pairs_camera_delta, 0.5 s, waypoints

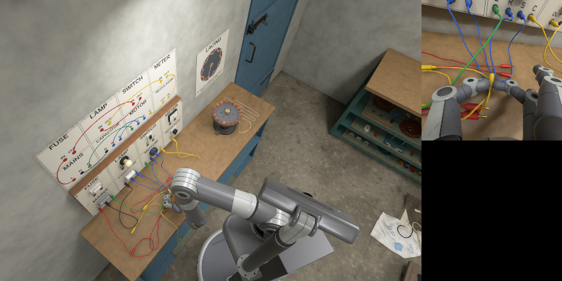R -228 298 1589, -57 -34 74, 72 -64 27, 4, tips 0 -16 160, 30 95 177, 0 12 161, -30 95 177. Base. Camera 2381, 7 -53 -85

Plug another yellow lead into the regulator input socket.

position x=+0 y=+0 z=+0 grip=-4 thumb thumb_x=+0 thumb_y=+18 thumb_z=-12 index index_x=+0 index_y=+0 index_z=+0 middle middle_x=+0 middle_y=-26 middle_z=-18 ring ring_x=+0 ring_y=+0 ring_z=+0 | base forward=+0 left=+0 turn_left=+0.0
